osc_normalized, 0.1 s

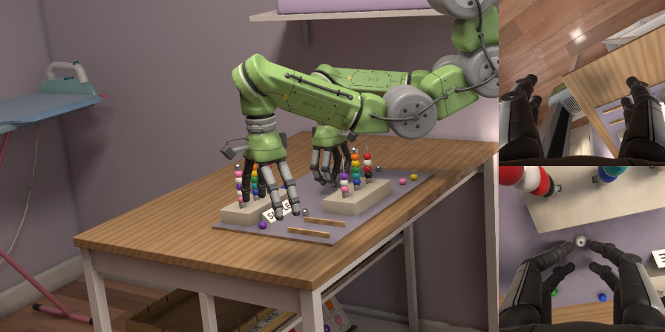R 517 -53 48, -1 0 -100, 25 97 0, 23, tips 18 -19 146, 18 19 147, -18 19 147, -18 -19 147. L 409 435 157, 0 0 -100, 84 -54 0, 126, tips 18 74 147, 18 -74 147, -18 -74 147, -18 74 147. Base. Camera -432 1773 676, 53 -80 -27, -85 -52 -11

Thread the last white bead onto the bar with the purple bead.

[0.000, 0.000, 0.000, 0.000, 0.000, 0.000, 0.65, 0.000, 0.000, 0.000, 0.000, 0.000, 0.000, 0.000, 0.000, 0.000, 0.000, 0.000, 0.000, 0.000, 0.000, 0.000, 0.000, 0.000, 0.000, -1.00, 0.000, 0.000, 0.000, 0.000, 0.000, 0.000, 0.000, 0.000, 0.000, 0.000, 0.000, 0.000, 0.000, 0.000, 0.000]
